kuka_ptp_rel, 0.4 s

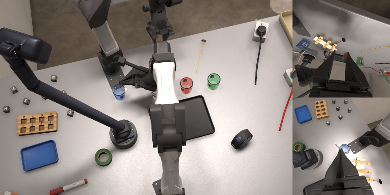R joints 70 25 86 60 46 93, 63 138 146, -61 35 -72, 38 92 12, 2. L joints -6 -6 117 81 60 -106, 264 273 95, -14 -51 -85, 99 -13 -8, 34. Camera -25 -482 1280, 11 42 -90, 92 -39 -6

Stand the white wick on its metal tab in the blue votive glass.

R: PTP_REL {A1 0.48, A2 5.47, A3 -6.32, A4 4.84, A5 -3.97, A6 0.28}
R: GRIP(1.6)
L: GRIP(33.7)
